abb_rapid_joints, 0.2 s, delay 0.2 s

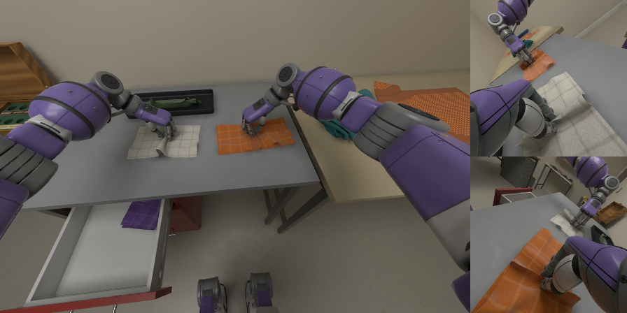R joints 96 28 -72 56 106 -74 -78, 585 -110 817, 0 0 -100, -11 99 0, 1, tips 15 35 125, 22 50 125, 5 52 126, -13 47 121. L joints 93 35 -61 50 103 -80 -84, 593 215 817, 1 -1 -100, 1 100 -1, 1, tips 15 -35 125, 23 -50 126, 4 -51 126, -13 -48 122. Torso joints 392. Base. Head -5 55. Camera 170 -6 1261, 57 -5 -82, -9 -100 0
T_ROB_R: MoveAbsJ [96.4,27.6,-71.8,55.8,105.5,-73.9,-77.6], vmax, fine, tool0;
T_ROB_R: g_MoveTo 0.7;
T_ROB_R: Set_thumb [14.6,35.1,125.1];
T_ROB_R: Set_index [21.8,49.6,125.5];
T_ROB_R: Set_middle [5.3,52.0,125.5];
T_ROB_R: Set_ring [-12.9,47.0,121.3];
T_ROB_L: MoveAbsJ [92.8,34.7,-61.5,50.3,102.7,-79.8,-84.3], vmax, fine, tool0;
T_ROB_L: g_MoveTo 0.8;
T_ROB_L: Set_thumb [14.9,-34.7,125.0];
T_ROB_L: Set_index [22.7,-50.2,125.6];
T_ROB_L: Set_middle [4.4,-50.7,125.6];
T_ROB_L: Set_ring [-12.9,-47.9,122.3];
Set_torso [391.9];
Set_base [0.0,0.0,0.0];
Set_head [-4.9,54.9];

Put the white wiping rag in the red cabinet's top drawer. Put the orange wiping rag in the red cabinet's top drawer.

T_ROB_R: MoveAbsJ [96.7,27.6,-71.8,55.9,105.5,-74.1,-77.3], vmax, fine, tool0;
T_ROB_R: g_MoveTo 0.0;
T_ROB_R: Set_thumb [18.8,69.1,109.4];
T_ROB_R: Set_index [18.7,31.1,116.6];
T_ROB_R: Set_middle [5.1,43.1,120.8];
T_ROB_R: Set_ring [-12.8,47.7,121.2];
T_ROB_L: MoveAbsJ [93.8,35.4,-64.0,50.8,104.7,-79.0,-84.2], vmax, fine, tool0;
T_ROB_L: g_MoveTo 0.0;
T_ROB_L: Set_thumb [18.4,-67.3,110.2];
T_ROB_L: Set_index [19.0,-32.7,116.7];
T_ROB_L: Set_middle [4.8,-41.5,120.5];
T_ROB_L: Set_ring [-12.7,-47.2,122.1];
Set_torso [391.1];
Set_base [-0.1,0.0,0.0];
